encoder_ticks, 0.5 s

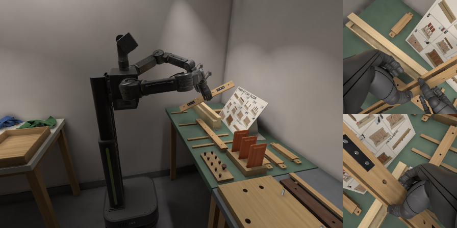R joints 101 25 -99 85 -102 70 -19, 641 -38 244, 43 65 -63, 19 -74 -64, 38, tips 12 14 104, 18 64 105, 4 64 105, -10 65 102, -23 58 92. L joints 118 24 -116 87 101 -56 137, 612 22 279, 17 -74 -65, -44 -65 62, 39, tips 12 -14 104, 18 -65 105, 3 -66 105, -10 -66 102, -23 -68 92. Torso joints 790. Base. Camera 74 -1211 640, 22 89 -39, 97 -24 0
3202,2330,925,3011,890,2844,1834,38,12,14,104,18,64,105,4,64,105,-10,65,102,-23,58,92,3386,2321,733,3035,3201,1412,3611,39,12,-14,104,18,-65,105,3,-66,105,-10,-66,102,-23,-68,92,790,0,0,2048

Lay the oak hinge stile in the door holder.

3210,2323,918,3002,903,2842,1847,23,15,48,93,17,44,100,4,52,101,-11,59,101,-23,58,92,3386,2322,733,3036,3201,1412,3611,39,12,-13,104,18,-65,105,3,-66,105,-10,-66,102,-23,-69,92,790,0,0,2048
